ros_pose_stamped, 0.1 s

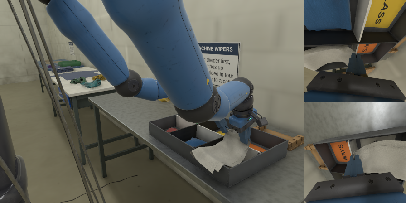R 652 3 119, 31 8 -95, -95 0 -31, 3. L 661 109 119, 28 -45 -85, 95 1 31, 2. Base. Camera -21 -483 512, 47 83 -29, 86 -51 -5
right_pose: {position: {x: 0.6522, y: 0.0027, z: 0.1190}, orientation: {x: -0.702, y: 0.693, z: -0.085, w: 0.138}}
right_gripper: {position: 0.0027}
left_pose: {position: {x: 0.6612, y: 0.1087, z: 0.1194}, orientation: {x: 0.701, y: 0.658, z: -0.053, w: 0.271}}
left_gripper: {position: 0.0023}
base: {forward: 0.0000, left: 0.0000, turn_left: 0.000}

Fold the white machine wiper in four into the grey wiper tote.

right_pose: {position: {x: 0.6529, y: 0.0023, z: 0.1189}, orientation: {x: -0.703, y: 0.693, z: -0.085, w: 0.138}}
right_gripper: {position: 0.0000}
left_pose: {position: {x: 0.6618, y: 0.1091, z: 0.1192}, orientation: {x: 0.701, y: 0.658, z: -0.052, w: 0.270}}
left_gripper: {position: 0.0000}
